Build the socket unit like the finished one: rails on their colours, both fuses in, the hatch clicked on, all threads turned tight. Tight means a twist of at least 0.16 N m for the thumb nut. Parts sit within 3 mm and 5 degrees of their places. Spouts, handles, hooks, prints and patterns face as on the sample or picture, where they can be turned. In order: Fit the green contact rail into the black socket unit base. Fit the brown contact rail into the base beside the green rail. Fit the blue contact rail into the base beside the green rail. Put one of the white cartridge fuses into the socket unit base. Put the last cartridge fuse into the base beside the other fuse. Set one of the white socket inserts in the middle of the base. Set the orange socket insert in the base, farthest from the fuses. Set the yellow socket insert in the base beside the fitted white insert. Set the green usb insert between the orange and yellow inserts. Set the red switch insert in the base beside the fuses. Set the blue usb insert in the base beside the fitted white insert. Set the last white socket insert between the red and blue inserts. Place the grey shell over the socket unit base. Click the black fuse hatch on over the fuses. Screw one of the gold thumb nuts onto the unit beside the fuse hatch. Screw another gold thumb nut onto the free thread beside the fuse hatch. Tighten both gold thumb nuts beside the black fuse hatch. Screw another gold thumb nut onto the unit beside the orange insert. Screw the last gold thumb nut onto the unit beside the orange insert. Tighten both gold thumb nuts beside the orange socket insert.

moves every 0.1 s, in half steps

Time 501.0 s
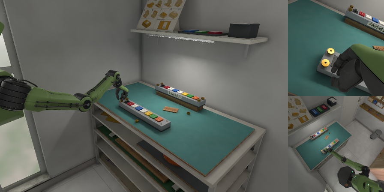C523 R457639557474596505577518561018t516533623i523565625m506566625r490540565e414612479

R484524424499500494500
R484526426508500488500t500498500
R482528424513500483500
R483530420517502481500
R482534412518504478500
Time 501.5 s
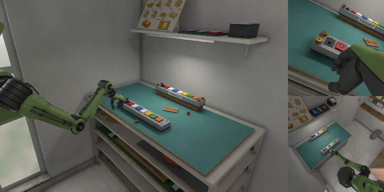C523 R453646536486598513579503561028t515526624i524568625m506568626r490540566e407636460

R478538404516504479500
R478540402514502479500
R478542404511502482500
R478544402507502484500
R480546404501500486500
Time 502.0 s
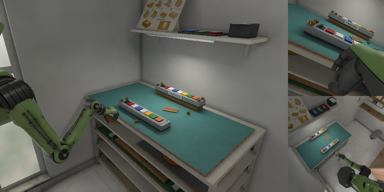C523 R448657509506596526579480558028t515526624i524568625m506568626r490540566e396653426

R480546404500498488500
R481548406496496489500
R481548406492494491500
R481548408490492492500
R481550410487490494500
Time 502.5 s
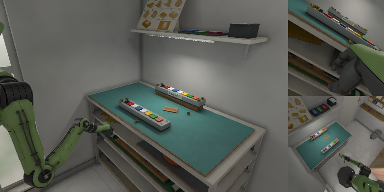C523 R443670483515596522574474562028t515526624i524568625m506568626r490540566e392650390

R484552411483490495500
R484552411479490498500
R482554412478490500500
R482556412476490500500
R485556415476492502500
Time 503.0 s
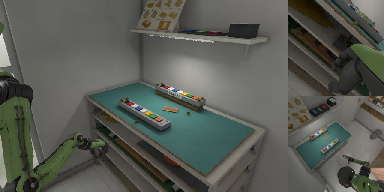C523 R438685458515599505567486573028t515526624i524568625m506568626r490540566e394637366

R485558419477496506500
R488556433481502508500
R492548455489504506500
R495532474495504505500
R496512491
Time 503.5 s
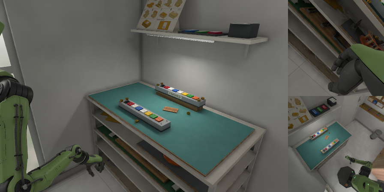C523 R435698442510599491567500574028t515526624i524568625m506568626r490540566e393632359

hold
hold
R500500500
R500498500
R500490500e498492502
R500480500e498482502
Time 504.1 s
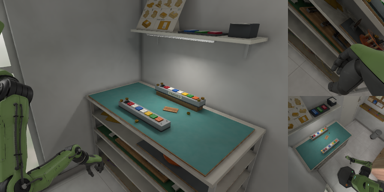C523 R435697442510599491568500574028t515526624i524568625m506568626r490540566e393631359

R500472502e498474502
R500464500e500466502
R500456500e502458500
R500448500e506454499
R500448500e506454499
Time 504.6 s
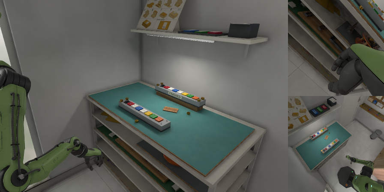C523 R435685442510599491568500574028t515526624i524568625m506568626r490540566e394620359

R500454500e502458500
R500460500498500500500e498460502
R500460500e498460502
R500458500e500458500
R500456500e502458500
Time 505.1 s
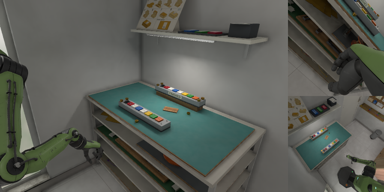C523 R435673442510599490568500574028t515526624i524568625m506568626r490540566e394609359

R500458500e500458500
R500460500e500458500
R500458502e502458500
R500458502e502458500
R500458500e502458500
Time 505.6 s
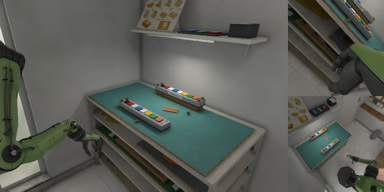C523 R435662442510599490568500574028t515526624i524568625m506568626r490540566e394597359

R500462500e500460500
R500460500e500460500
R500458500e500458500
R500456500e502456500
R500460500e500458500
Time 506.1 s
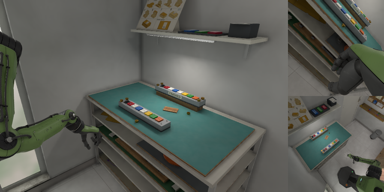C523 R435650442510599490568500574028t515526624i524568625m506568626r490540566e394586359

R500460500e500460500
R500458502e502458500
R500458502e500458500
R500460500e500458500
R500464500e498460500
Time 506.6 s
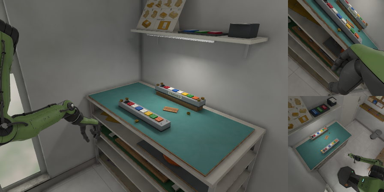C523 R435640442510599490568500574028t515526624i524568625m506568626r490540566e394574359

R500470500e494464503
R500478502e494474503
R500488502e498488500
hold
hold
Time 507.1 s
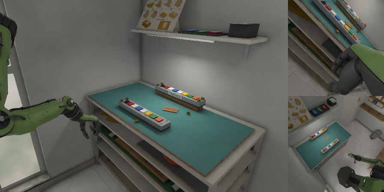C523 R435635442510599490568500574028t515526624i524568625m506568626r490540566e393569360

B502500502
B509500505
B519500511
B529500517
B537501523
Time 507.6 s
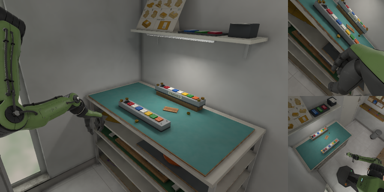C523 R440635453510599491565500576028t515526624i524568625m506568626r490540566e399569368

B545501528
B552501530
R498500502 B558502533
B563502537
B566502538
